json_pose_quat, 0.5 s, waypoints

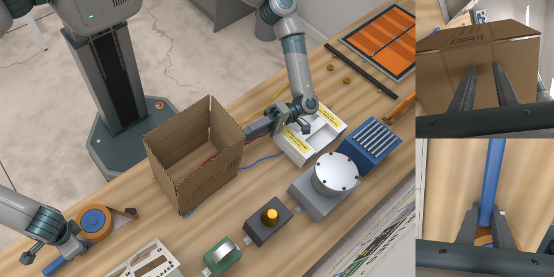R 587 -457 21, 0 0 -100, -99 -11 0, 22. L 643 114 165, -14 -99 0, 0 0 100, 30. Base. Camera 981 -294 1053, -39 32 -87, 61 79 2
{"right": {"position": [0.587, -0.457, 0.021], "rotation": [0.000, 0.744, -0.668, 0.000], "gripper": 0.022}, "left": {"position": [0.643, 0.114, 0.165], "rotation": [0.704, 0.707, -0.048, -0.048], "gripper": 0.030}, "base": [0.000, 0.000, 0.000]}

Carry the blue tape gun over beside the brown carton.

{"right": {"position": [0.561, -0.434, 0.048], "rotation": [0.000, 0.775, -0.632, 0.000], "gripper": 0.000}}
